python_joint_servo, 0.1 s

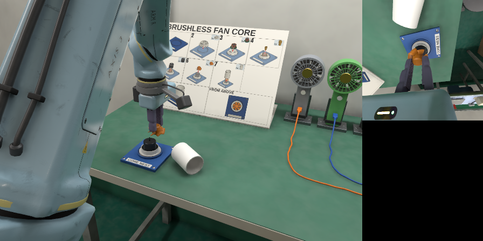R joints 4 32 27 105 -34 54 -71, 535 131 98, 0 0 -100, -100 1 0, 19. Torso joints 429. Camera 23 -191 421, 80 39 -46, 44 -90 0
arm.servo_j([0.068, 0.566, 0.466, 1.836, -0.587, 0.948, -1.248])
arm.gripper.move(0.019)
torso.move(0.429)

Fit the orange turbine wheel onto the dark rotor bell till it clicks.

arm.servo_j([0.031, 0.581, 0.463, 1.821, -0.591, 0.947, -1.212])
arm.gripper.move(0.000)
